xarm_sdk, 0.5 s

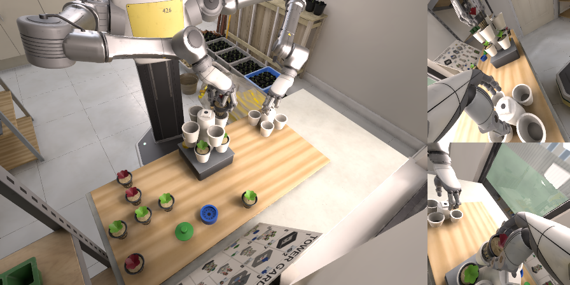R 544 105 278, 0 0 -100, 74 67 0, 39, tips 14 20 134, 26 75 136, 7 75 136, -11 47 60. L 469 393 128, 0 0 -100, -53 85 0, 75, tips 11 -5 134, 26 -96 135, 7 -97 136, -11 -43 71. Camera 1094 -166 795, -59 27 -76, 38 92 3
right.set_servo_cartesian([543.8, 104.7, 277.7, 179.9, 0.1, 132.2])
right.set_gripper_position(316)
right.move_thumb(13.6, 20.4, 134.0)
right.move_index(26.1, 75.4, 135.7)
right.move_middle(6.9, 74.8, 135.7)
right.move_ring(-10.9, 46.5, 59.9)
left.set_servo_cartesian([468.9, 392.8, 128.0, 179.8, -0.1, -147.7])
left.set_gripper_position(615)
left.move_thumb(11.1, -5.3, 134.2)
left.move_index(26.1, -96.2, 135.3)
left.move_middle(6.5, -96.9, 135.6)
left.move_ring(-10.8, -43.3, 71.2)

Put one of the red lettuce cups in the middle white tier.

right.set_servo_cartesian([543.8, 105.5, 256.3, 179.8, 0.1, 132.2])
right.set_gripper_position(195)
right.move_thumb(14.6, 32.2, 132.8)
right.move_index(25.4, 70.4, 134.6)
right.move_middle(6.7, 67.4, 133.5)
right.move_ring(-10.9, 45.7, 60.5)
left.set_servo_cartesian([468.7, 393.6, 127.6, 179.8, -0.1, -147.7])
left.set_gripper_position(617)
left.move_thumb(11.0, -5.6, 134.2)
left.move_index(26.1, -96.4, 135.3)
left.move_middle(6.5, -97.3, 135.6)
